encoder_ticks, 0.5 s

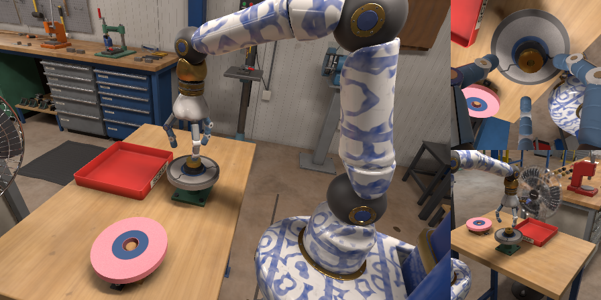R joints -12 10 -16 101 3 69 164, 466 -21 168, 0 0 -100, -98 -18 0, 78, tips 0 -47 146, 41 23 146, -41 23 147. Torso joints 495. Base. Camera 192 469 503, 29 -80 -52, -92 -38 8
1917,2161,1861,3203,2083,2834,3910,78,0,-47,146,41,23,146,-41,23,147,495,0,0,2048

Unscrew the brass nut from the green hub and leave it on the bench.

1926,2178,1857,3267,2091,2753,3888,48,0,-30,146,27,15,147,-26,15,147,495,0,0,2048
